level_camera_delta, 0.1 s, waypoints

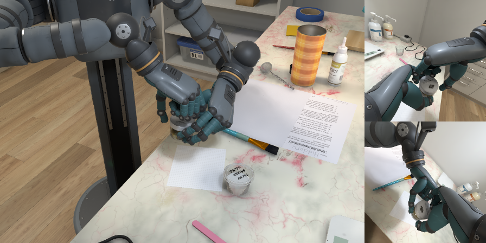R -10 465 646, 0 100 0, 97 0 -23, 38, tips 15 10 124, 15 83 125, 6 43 74, -10 40 63, -22 39 58. L -7 487 647, -79 60 -14, -17 0 98, 42, tips 15 -18 124, 25 -75 126, 7 -75 125, -10 -42 56, -22 -41 51. Camera 594, -1 59 81, 100 2 0

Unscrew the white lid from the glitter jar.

R501500499500511500499t500500500i500500500m500500501r500500503l501500501 L500499499500499500485t504474494i498513497m499512497r500500500l500500500
